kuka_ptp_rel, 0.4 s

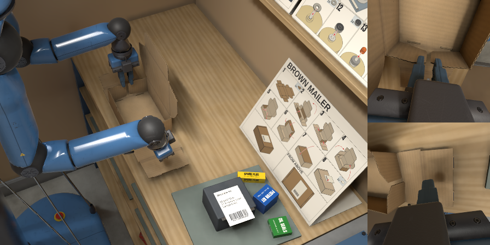R joints 11 -8 108 21 -87 -12, 442 -206 86, 28 31 -91, 7 -95 -30, 0. L joints -9 3 97 2 -99 -82, 454 146 72, 1 -4 -100, -100 3 -1, 19. Torso joints 831. Base. Camera 95 -1051 1255, 29 59 -75, 90 -43 1

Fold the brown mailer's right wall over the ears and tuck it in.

R: PTP_REL {A1 14.73, A2 4.70, A3 -16.04, A4 11.13, A5 1.91, A6 -19.95}
L: PTP_REL {A1 2.50, A2 -0.18, A3 0.17, A4 2.25, A5 -0.11, A6 -2.00}
L: GRIP(19.8)
